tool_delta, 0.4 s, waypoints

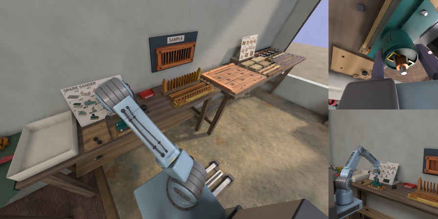R -314 597 537, 0 100 1, 98 0 -21, 57. Base. Camera 686, 0 70 72, 100 0 0

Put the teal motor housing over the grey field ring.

R499498500500500500515
